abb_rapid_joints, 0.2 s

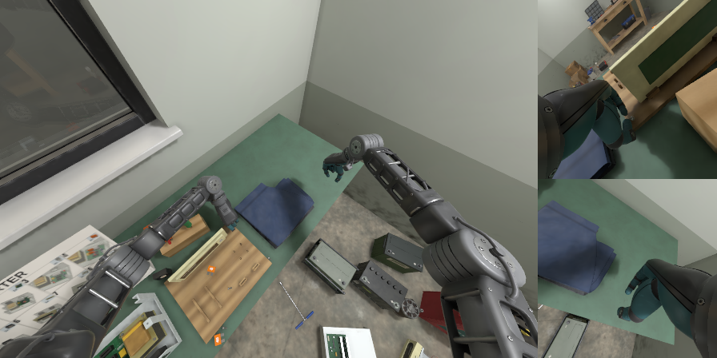R joints 72 22 -80 50 83 -65 -25, 672 -171 181, -20 -24 -95, 61 73 -32, 17, tips 15 24 124, 15 69 125, 7 44 74, -10 41 66. L joints 26 31 -37 71 74 -95 -114, 436 239 23, 0 0 -100, 66 75 0, 2, tips 18 -34 104, 19 -59 105, 6 -43 73, -10 -40 64. Torso joints 479. Base. Head 11 59. Camera 227 13 828, 51 10 -86, 20 -98 0
T_ROB_R: MoveAbsJ [71.6,22.0,-79.7,49.6,82.8,-64.5,-25.2], vmax, fine, tool0;
T_ROB_R: g_MoveTo 17.0;
T_ROB_R: Set_thumb [15.4,24.5,124.2];
T_ROB_R: Set_index [15.1,69.3,124.9];
T_ROB_R: Set_middle [6.7,43.6,73.6];
T_ROB_R: Set_ring [-9.9,40.8,65.7];
T_ROB_L: MoveAbsJ [25.7,31.0,-36.6,71.3,74.0,-94.7,-114.2], vmax, fine, tool0;
T_ROB_L: g_MoveTo 2.0;
T_ROB_L: Set_thumb [17.6,-34.3,104.1];
T_ROB_L: Set_index [18.6,-59.0,105.3];
T_ROB_L: Set_middle [6.2,-43.5,72.6];
T_ROB_L: Set_ring [-10.1,-40.3,64.5];
Set_torso [479.1];
Set_base [0.0,0.0,0.0];
Set_head [11.4,58.9];

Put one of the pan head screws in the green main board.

T_ROB_R: g_MoveTo 16.6;
T_ROB_R: Set_thumb [15.3,24.6,124.2];
T_ROB_R: Set_index [14.9,69.0,124.9];
T_ROB_R: Set_middle [6.6,43.7,73.8];
T_ROB_R: Set_ring [-9.9,40.7,65.1];
T_ROB_L: MoveAbsJ [26.5,30.2,-38.0,70.0,73.3,-95.4,-116.6], vmax, fine, tool0;
T_ROB_L: g_MoveTo 6.7;
T_ROB_L: Set_thumb [17.6,-31.3,106.1];
T_ROB_L: Set_index [17.6,-63.0,107.3];
T_ROB_L: Set_middle [6.2,-43.5,74.4];
T_ROB_L: Set_ring [-9.8,-40.2,66.5];
Set_base [0.0,-0.1,0.0];
Set_head [11.5,58.9];
